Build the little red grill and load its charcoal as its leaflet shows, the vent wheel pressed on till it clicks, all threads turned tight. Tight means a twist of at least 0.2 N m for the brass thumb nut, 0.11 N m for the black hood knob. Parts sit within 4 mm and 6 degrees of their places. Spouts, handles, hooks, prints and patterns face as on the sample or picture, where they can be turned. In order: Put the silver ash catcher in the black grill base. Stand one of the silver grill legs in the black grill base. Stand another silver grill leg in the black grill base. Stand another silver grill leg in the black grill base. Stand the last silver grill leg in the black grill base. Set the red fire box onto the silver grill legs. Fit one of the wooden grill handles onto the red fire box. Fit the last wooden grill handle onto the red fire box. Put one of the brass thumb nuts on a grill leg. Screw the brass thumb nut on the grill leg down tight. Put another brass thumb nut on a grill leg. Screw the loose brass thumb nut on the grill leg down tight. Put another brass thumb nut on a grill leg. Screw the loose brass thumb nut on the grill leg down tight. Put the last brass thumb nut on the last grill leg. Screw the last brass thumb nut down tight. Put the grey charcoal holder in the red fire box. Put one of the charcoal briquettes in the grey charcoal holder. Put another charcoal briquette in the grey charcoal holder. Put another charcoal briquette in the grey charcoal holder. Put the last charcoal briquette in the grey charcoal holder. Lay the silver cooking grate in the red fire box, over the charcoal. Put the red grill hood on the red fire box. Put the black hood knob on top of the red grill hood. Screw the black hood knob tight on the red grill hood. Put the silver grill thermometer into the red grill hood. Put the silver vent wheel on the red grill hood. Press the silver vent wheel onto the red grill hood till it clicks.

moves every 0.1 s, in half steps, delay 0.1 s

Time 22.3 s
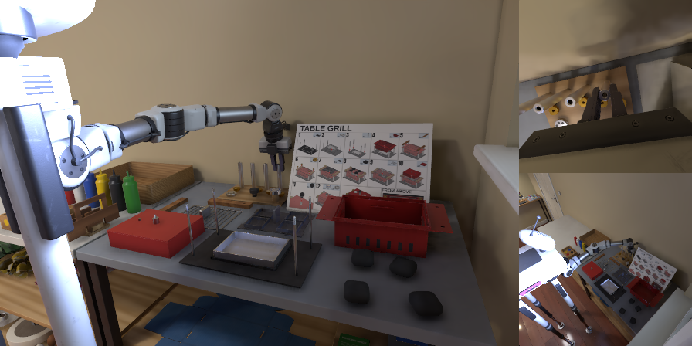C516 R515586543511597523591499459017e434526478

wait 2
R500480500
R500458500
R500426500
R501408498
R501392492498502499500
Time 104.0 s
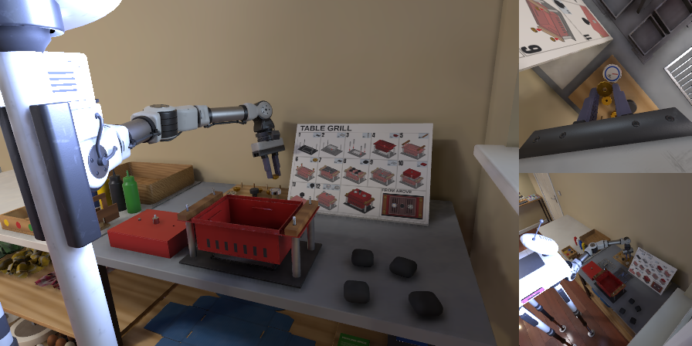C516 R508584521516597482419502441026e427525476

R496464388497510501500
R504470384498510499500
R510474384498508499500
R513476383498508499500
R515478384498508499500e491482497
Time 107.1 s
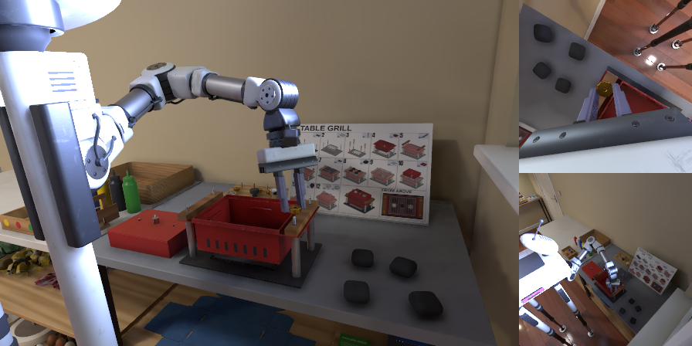C516 R514569402508597477405500468026e437500469

R500522500
R500526500
R500520500
hold
hold
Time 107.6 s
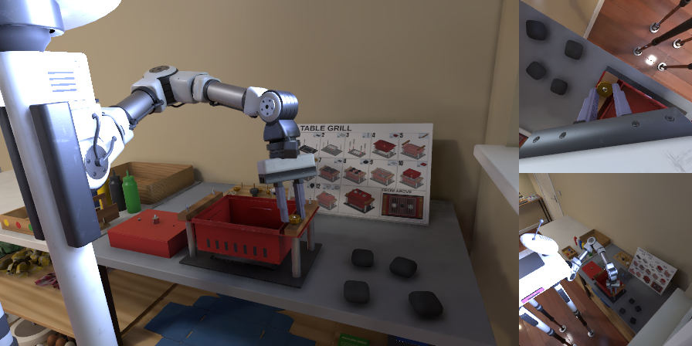C516 R514573402508597477405500469026e438502469

R503502499501500498512
hold
hold
hold
hold
R500500500
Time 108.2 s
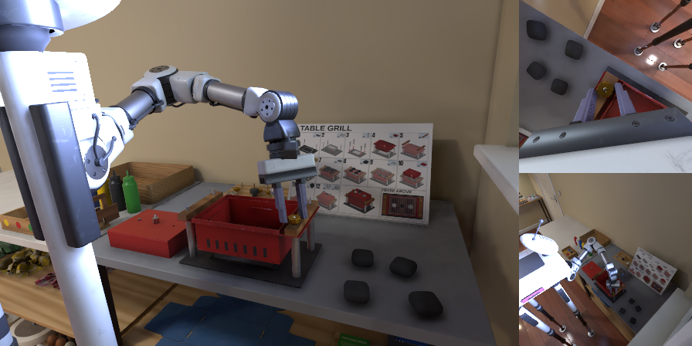C516 R514574402508597477405501469038e438502469

hold
hold
hold
R500486500500502500500
R499474502502506501500
R499470502508516503500
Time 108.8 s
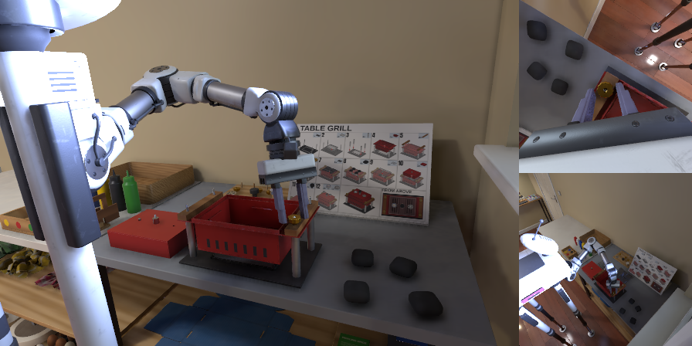C516 R514573402509597477405501469038e438502469

R497478501513524505500e522494491
R497480501516532504500e527508495
R497480503516534504506e529518498
R499480502516534504500e528506493
R500480500516532502500e528494487
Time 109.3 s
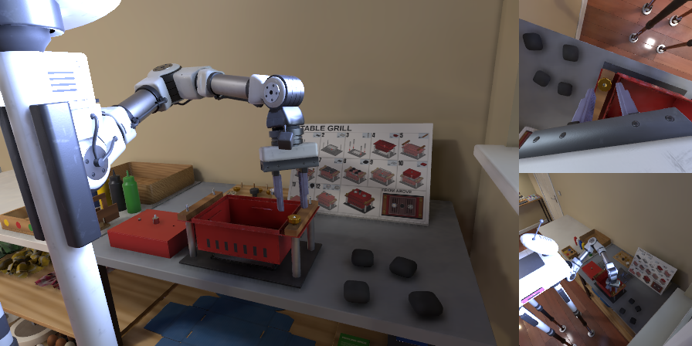C516 R513566402502599487400501493038e444502467

R501482498517530500500e527502491
R501484496515528499500e527516495
R502492494511520500500e522516497
R503496491506512500500
hold
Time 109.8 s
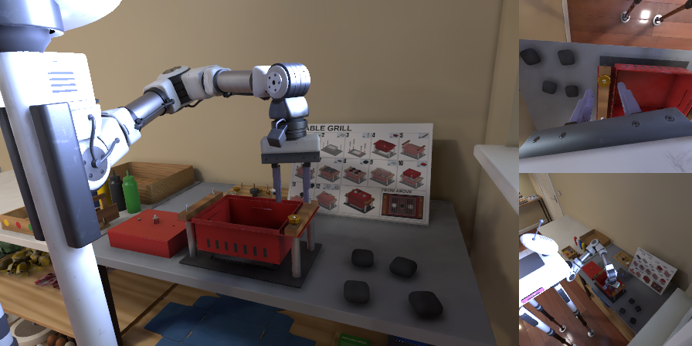C516 R514563402500600498401501514044e449503466

R501500498500502500500
hold
R500500500
hold
hold
R500514500
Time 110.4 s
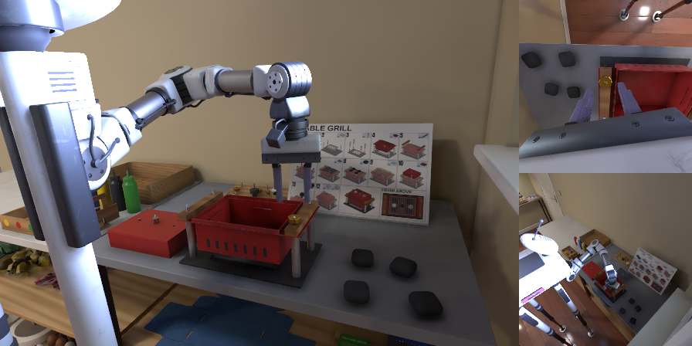C516 R514563401500600499401500517044e450503465

R500530500500502500500
R500544500500504500500
R502548501
R500540500500502500500
R500528500
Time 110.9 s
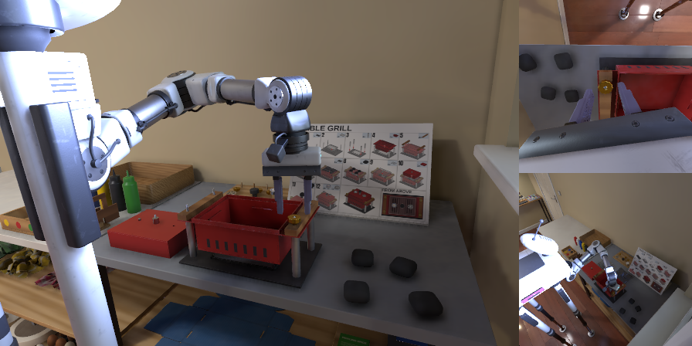C516 R514570401500600499402500519044e451506466

R500514500
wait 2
R500500500500500500460
R500500500500500500460
R500500500500500500460
hold
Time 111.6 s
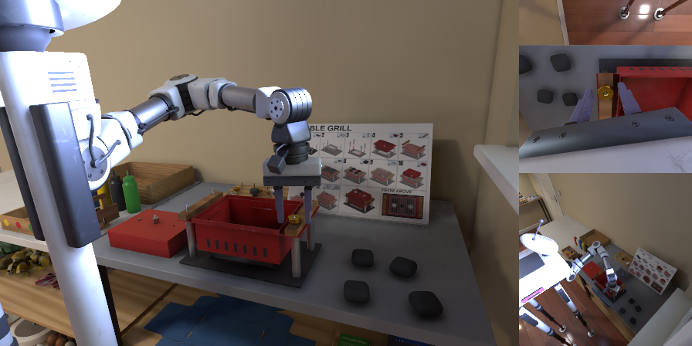C516 R514574401500600499402500519044e451508466

hold
R500500500502500501467
hold
R500500500500500500500
hold
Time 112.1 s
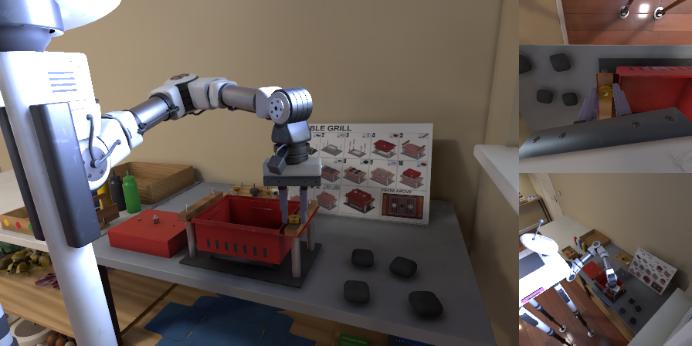C516 R514574401500600499402500519026e451508466

hold
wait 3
R500502500500546500500
R500502500500592500500
R500502500500618500500
R500502500499620502500e506536506
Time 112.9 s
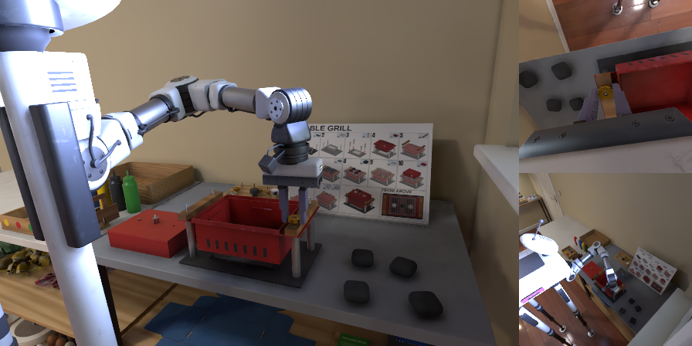C516 R514574401500600499417501555026e452511467

R500502500499620502500
R500502500500620500500
R500502500500620500500
R500502500500620500500
R500502500500620500500e506530502
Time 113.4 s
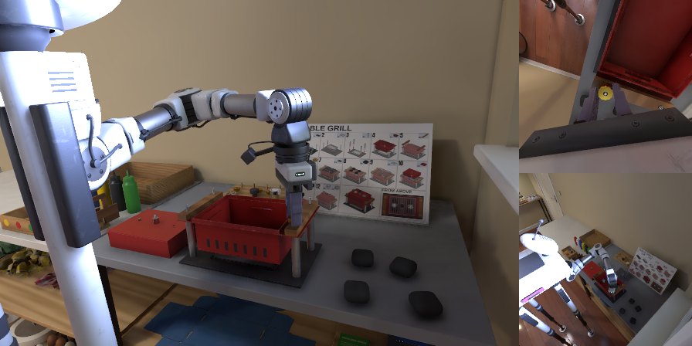C516 R514574401500600499495501600026e452517468

R500502500500620500500
R500502500499620502500
R500502500500620500500
R500502500500620500500
R500502500500620500500e504524499
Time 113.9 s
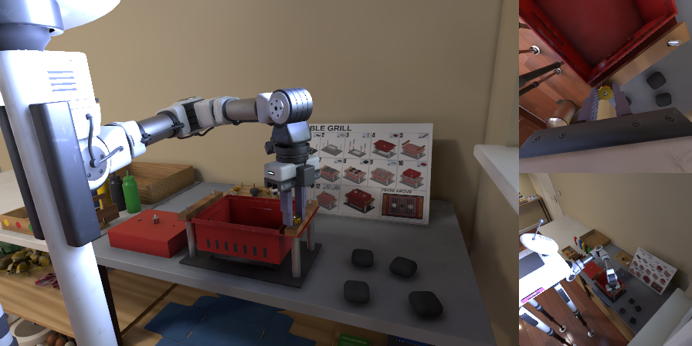C516 R514574401500600499583500556026e453523468

R500502500500620500500
R500502500500620500500
R500502500500620500500
R500502500502620501500
R500502500502620501500e500492500
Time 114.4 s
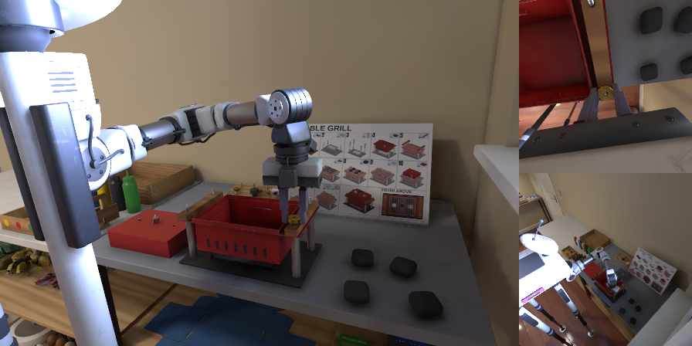C516 R514574401500600499590499457026e454527468

R500502500499620502500e497486501
R500502500499620502500
R500502500499620502500
R500502500500620500500
R500502500500616500500
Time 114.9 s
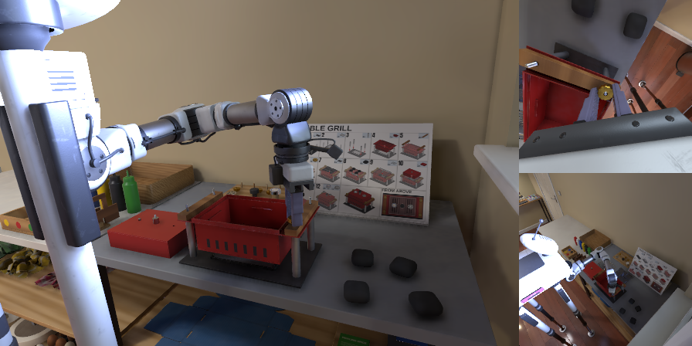C516 R514574401500600499509499400026e454527468

R500502500500600500500
R500502500500576500510
R500502500500544500507
hold
hold
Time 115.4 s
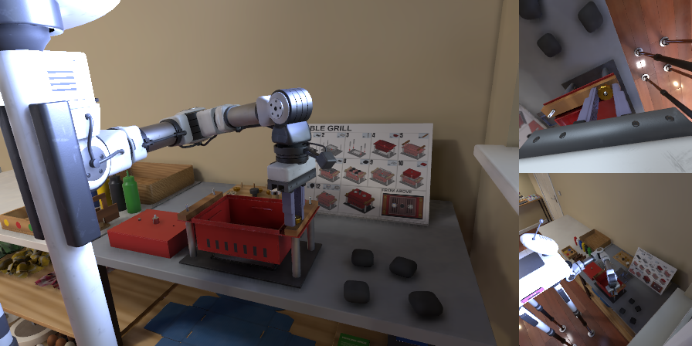C516 R514574401500600499438499422026e455529468

hold
hold
hold
hold
R500500500500456500500
R500500500500412500500e501492498
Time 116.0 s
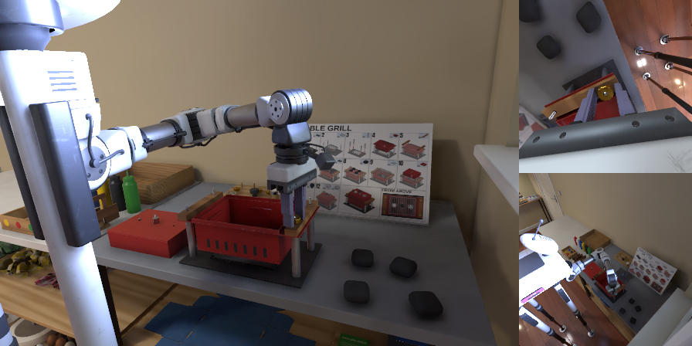C516 R514574401500600499438499422033e455529468

R500500500500388500500
R500500500500386500500
R500498500500384500500
R500500500502384501500e500486500
R500500500500386500500
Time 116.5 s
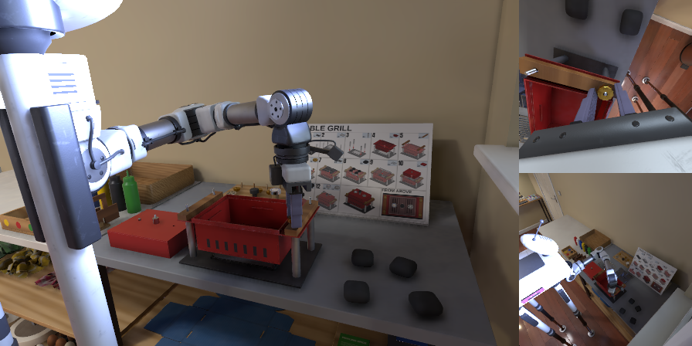C516 R514574401500600499520499402033e454526468

R500500500500386500500
R500500500501386498500
R500500500500386500500
R500500500500386500500
R500498500500384500500
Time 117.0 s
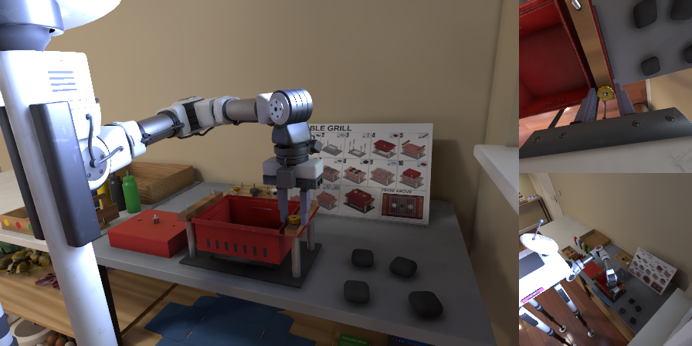C516 R514574401500600500593500463033e454522468

R500498500501384498500
R500500500500386500500
R500500500500386500500
R500500500500386500500e497480497
R500500500501386498500
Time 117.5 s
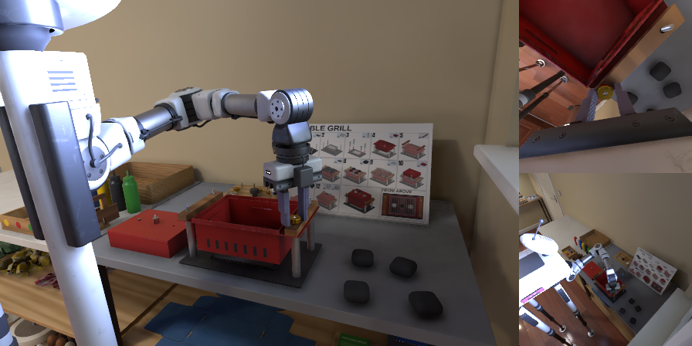C516 R514574401500600499576501565033e453514467

R500500500501386498500
R500498500500384500500
R500498500500384500500
R500500500500386500500
R500500500501386498500e496474494
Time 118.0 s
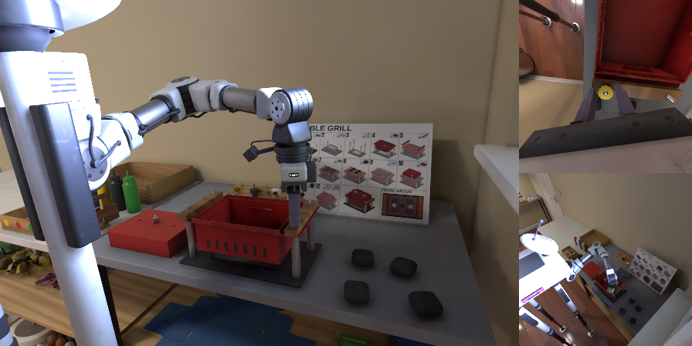C516 R514574401500600499487500599033e451507466

R500500500501386498500
R500500500500386500500e498482495
R500500500500386500500e500502500
R500500500500386500500
R500500500500386500500
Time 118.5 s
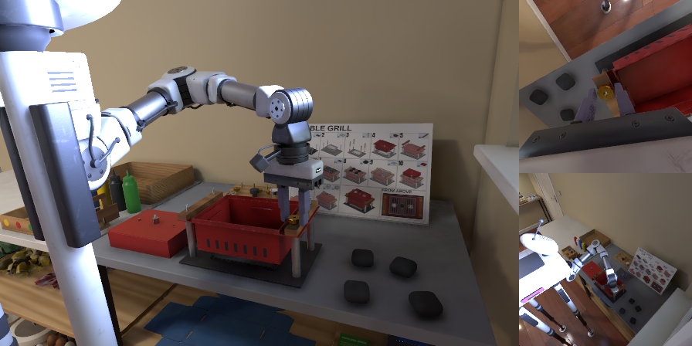C516 R514574401500600500410500544033e451504465

R500498500500388500500e495470492
R500498500501404498500
R500500500501428498500
R500500500500460500500
R500500500500484500500
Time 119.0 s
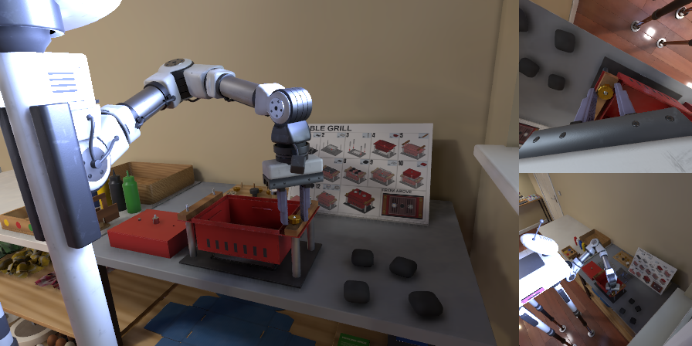C516 R514574401500600500405500470033e450498463

hold
R500500500500500500467
hold
hold
hold
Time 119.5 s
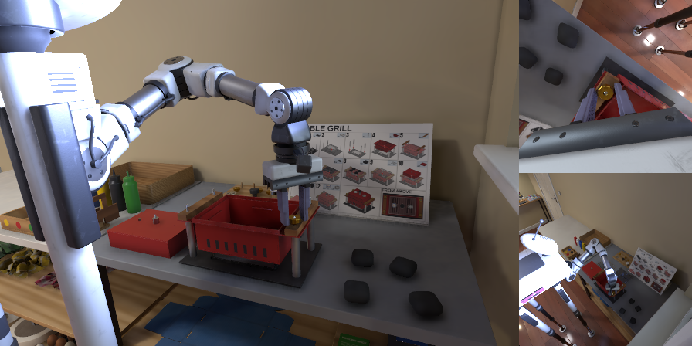C516 R514574401500600500407500463026e450498463

hold
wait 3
R500500500500544500500
R500500500500588500500
R500502500500612500500
R500502500500614500500e506540513
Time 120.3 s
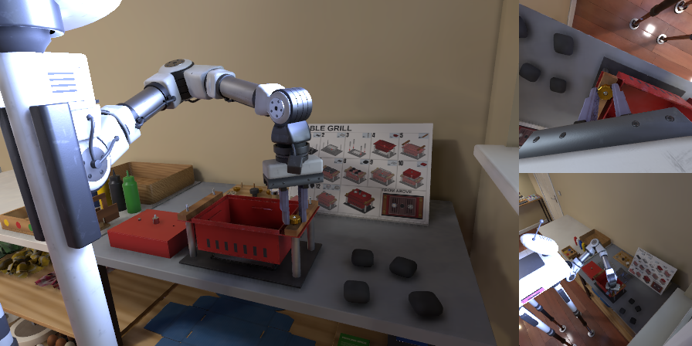C516 R514574401500600499400500500025e450502464

R500502500499614502500
R500502500499614502500
R500502500500614500500
R500502500500614500500
R500502500500614500500e504534508
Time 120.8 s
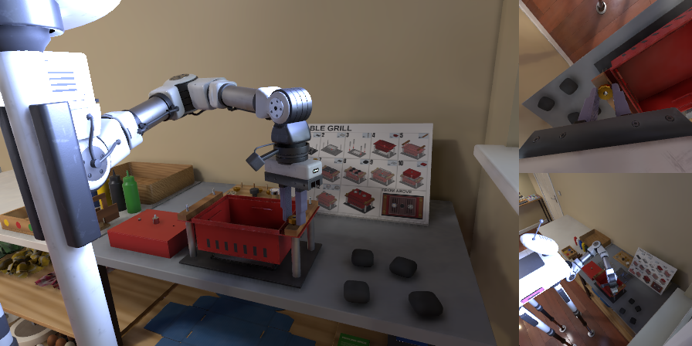C516 R514574401500600499445501583025e451510467

R500502500500614500500
R500502500502614501500
R500502500502614501500
R500502500500614500500
R500502500499614502500e506526502
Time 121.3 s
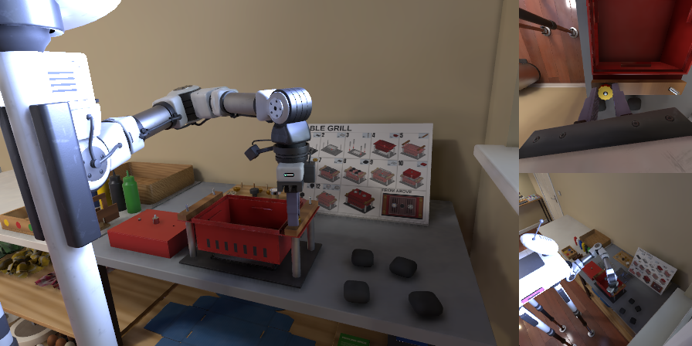C516 R514574401500600499538501592025e452517468

R500502500500614500500
R500502500500614500500
R500502500500614500500
R500502500500614500500e507524498
R500502500500614500500
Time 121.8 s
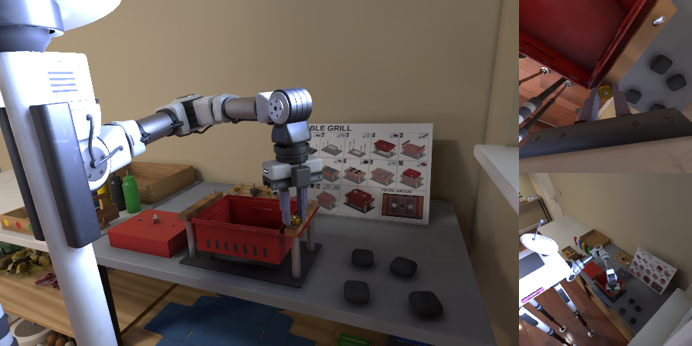C516 R514574401500600499596500529025e453521468

R500502500500614500500
R500502500500614500500
R500502500500614500500
R500502500502614501500e507524498
R500502500502614501500
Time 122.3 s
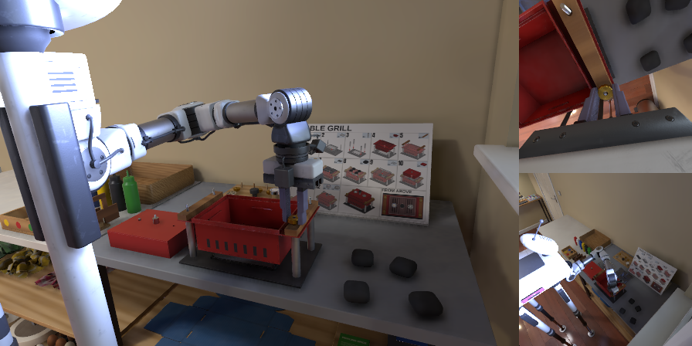C516 R514574401500600499570499429025e454527468

R500502500499614502500
R500502500499616502500e498480499
R500502500500616500500
R500502500500610500500
R500502500500594500500
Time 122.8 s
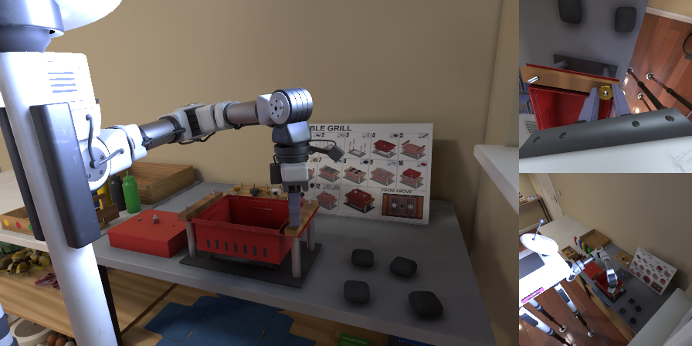C516 R514574401500600499489499401025e454526468

R500502500500572500510
R500502500500542500508
hold
hold
hold
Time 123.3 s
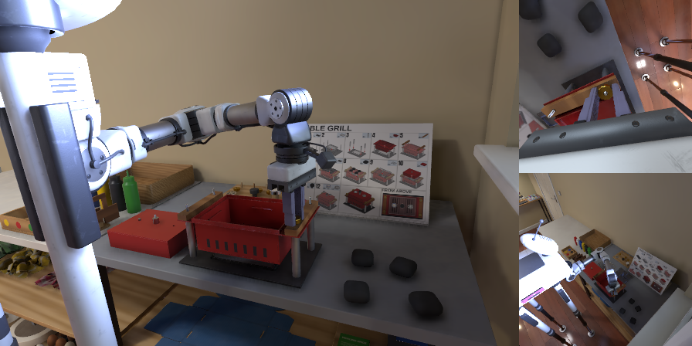C516 R514574401500600499440499420025e454528468

hold
hold
hold
R500500500500456500500
R500500500500412500500
R500500500500388500500
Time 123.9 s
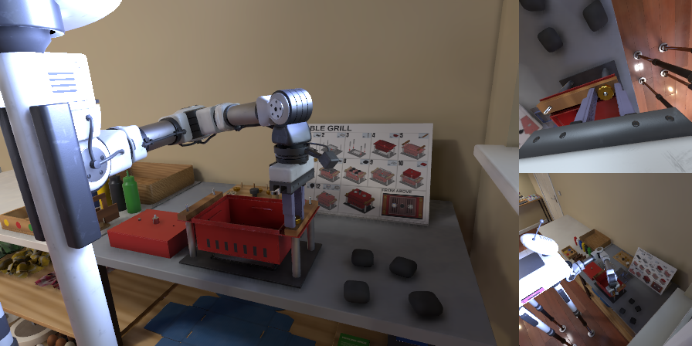C516 R514574401500600499465499406033e454527468

R500500500500386500500
R500500500500386500500
R500500500500386500500
R500498500500386500500
R500500500500384500500
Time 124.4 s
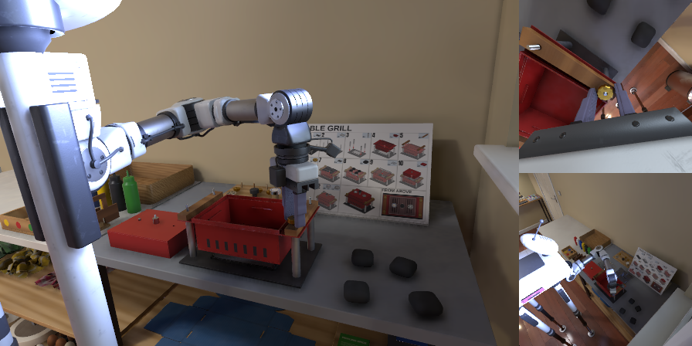C516 R514574401500600499559499419033e453522468

R499500502500384500500
R500500500500386500500
R500500500500386500500
R500500500500386500500
R500500500500384500500
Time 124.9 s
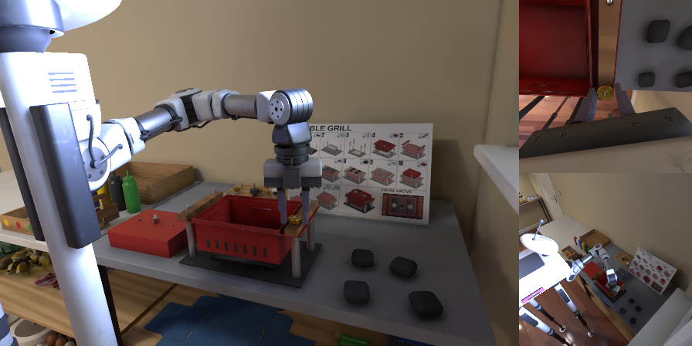C516 R514574401500600499600500505033e453515467

R500498500500386500500e497478497
R500500500500386500500
R500500500501386498500
R500500500501384498500
R500498500500386500500
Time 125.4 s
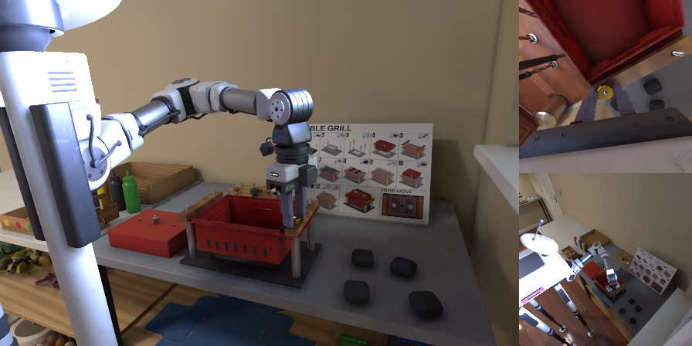C516 R514574401500600499559500581033e452511466

R500500500500386500500
R500500500500386500500
R500500500500386500500e498480495
R500500500500386500500e499506504
R500500500500386500500
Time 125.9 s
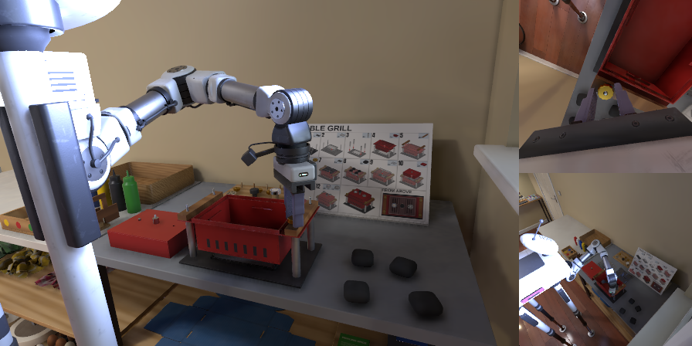C516 R514574401500600499465501594033e451503465

R500500500501384498500e499496497
R500498500501384498500e499506502
R500500500500386500500
R500502500500386500500
R500500500500388500500e498470489
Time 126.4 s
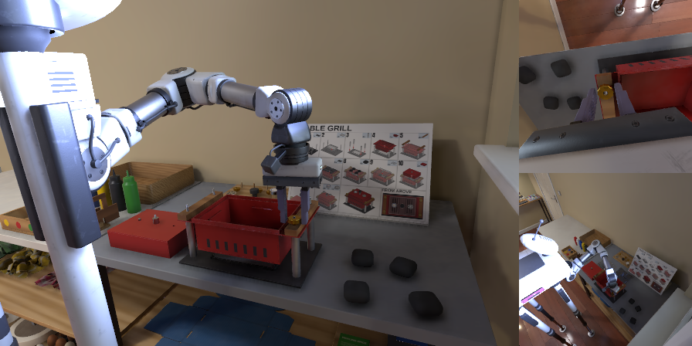C516 R514575401500600499401500512033e451502464

R501498498500406500500
R500500500500428500500
R500500500500458500500
hold
hold
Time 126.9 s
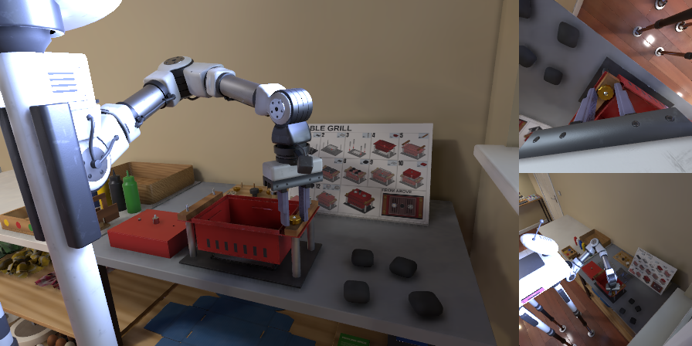C516 R514574401500600499408500460033e450498463

R500500500500502500467
hold
hold
R500500500500500500500
hold
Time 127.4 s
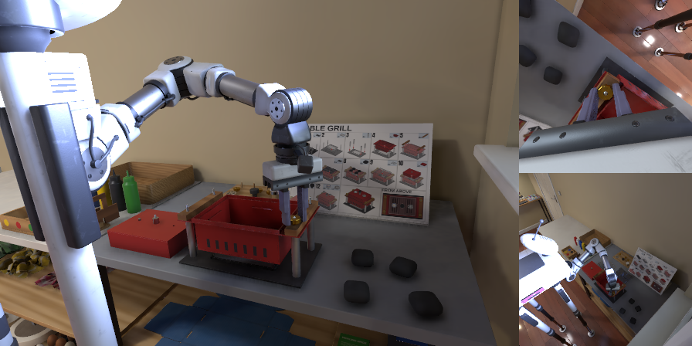C516 R514574401500600499408500461027e450498463

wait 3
R500500500500544500500
R500500500500588500500
R500500500500612500500
R500500500500614500500
R500502500500614500500e507540511
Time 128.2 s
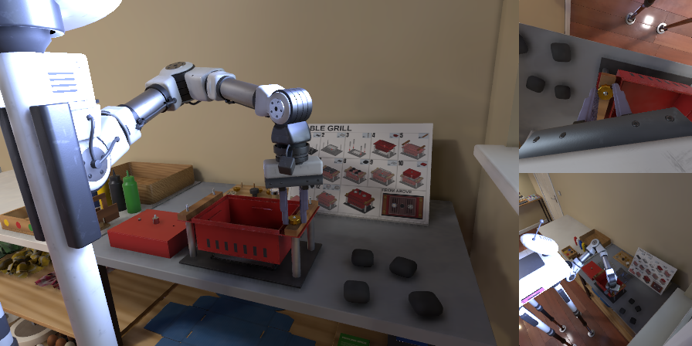C516 R514574401500600499400500507026e450502464

R500502500500614500500
R500502500499614502500
R500502500499614502500
R500502500500614500500
R502502501500616500500
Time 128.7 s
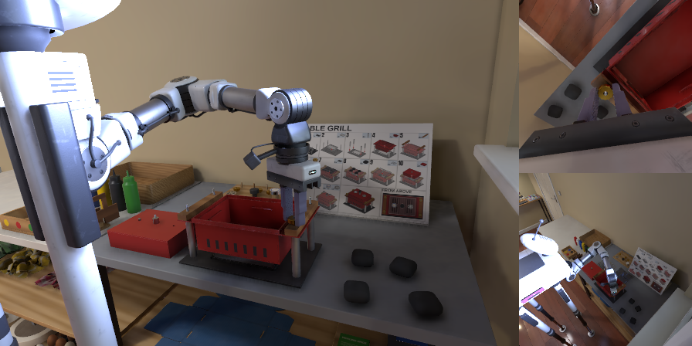C516 R514574401500600499459501591026e452511467

R502502501500616500500e507534505
R502502501500614500500
R500502500500614500500
R500502500500614500500
R500502500500614500500
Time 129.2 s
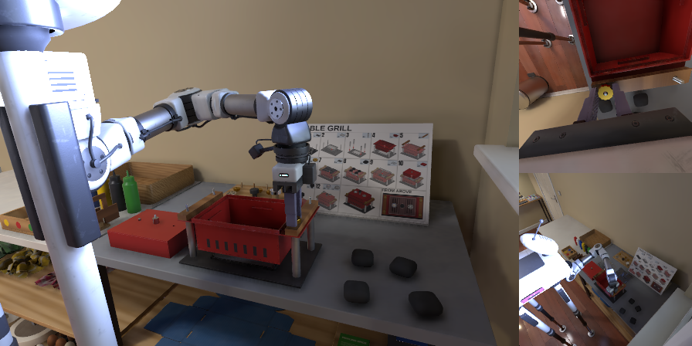C516 R514574401500600499554501584026e453518468

R500502500500614500500
R500502500500616500500e504524501
R500502500499616502500
R500502500499616502500
R500502500499614502500
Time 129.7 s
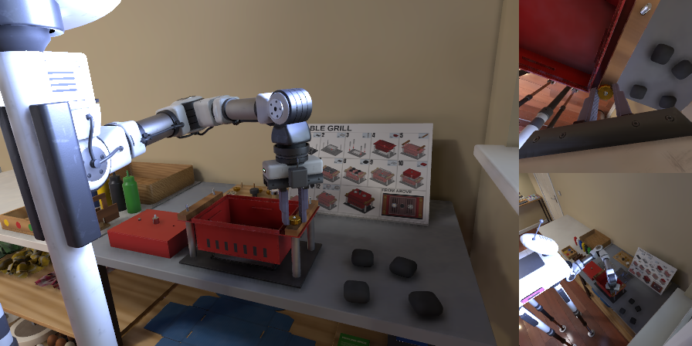C516 R514574401500600499600500501026e453523468

R500502500500614500500e504524499
R500502500500614500500
R500502500500614500500
R500502500500614500500
R500502500502616501500
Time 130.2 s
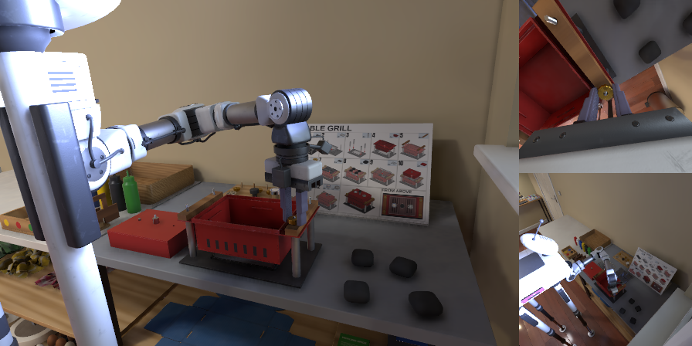C516 R514574401500600499556499417026e454528468

R500502500502616501500e503498499
R500502500502614501500e497484501
R498502499502612501500
R498502499502596501500
R500502500500574500510
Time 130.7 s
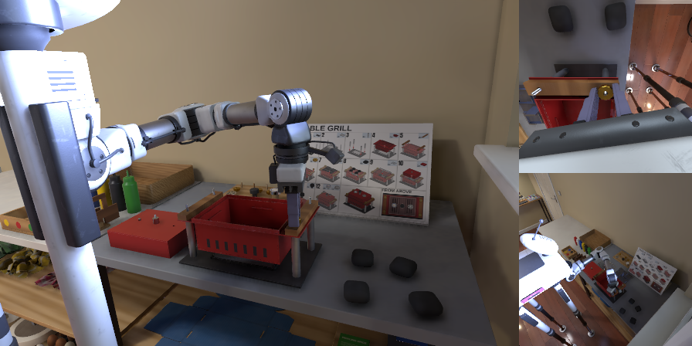C516 R514574401501600499463499407026e454527468

R500502500500540500507
R500502500502516501500
hold
hold
hold
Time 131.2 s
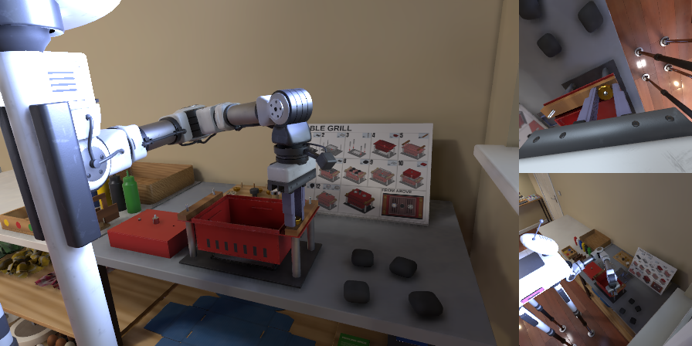C516 R514574401500600500440500420026e454528468

hold
hold
hold
hold
R500500500500456500500
R500500500500412500500
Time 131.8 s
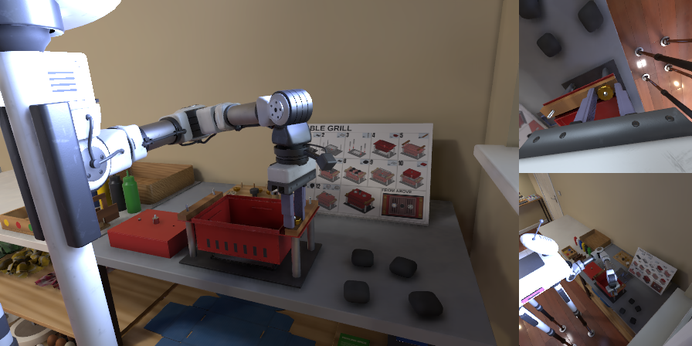C516 R514575401500600500442500419033e455528468

R500500500500386500500
R500500500500386500500
R500500500501386498500
R499500502501386498500
R500498500500384500500
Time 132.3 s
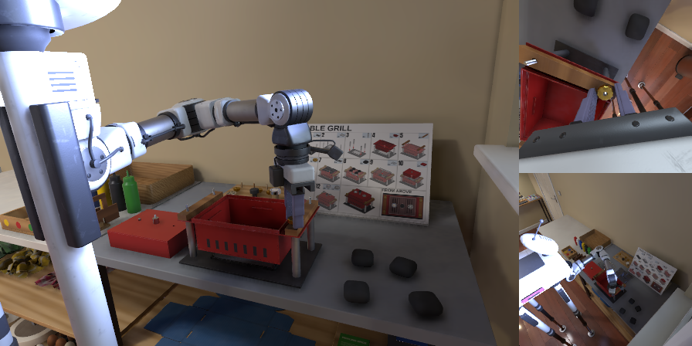C516 R514575401500600500533500406033e454523468

R500500500498384499500
R500500500500386500500
R500500500500386500500
R500500500500386500500
R500500500501386498500
